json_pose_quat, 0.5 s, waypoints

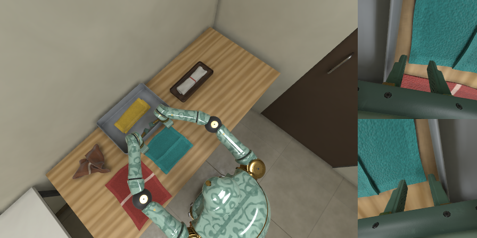R 706 -106 57, -6 1 -100, 100 -2 -6, 39. L 695 102 63, -6 -1 -100, -100 -4 6, 39. Base. Camera 382 69 1180, 25 -22 -94, -71 -70 -2
{"right": {"position": [0.706, -0.106, 0.057], "rotation": [0.025, -0.713, -0.701, 0.016], "gripper": 0.039}, "left": {"position": [0.695, 0.102, 0.063], "rotation": [0.024, 0.721, -0.692, -0.018], "gripper": 0.039}, "base": [0.000, 0.000, 0.000]}

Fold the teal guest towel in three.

{"right": {"position": [0.707, -0.105, 0.016], "rotation": [0.022, -0.713, -0.700, 0.014]}, "left": {"position": [0.698, 0.103, 0.019], "rotation": [0.023, 0.721, -0.692, -0.018]}}
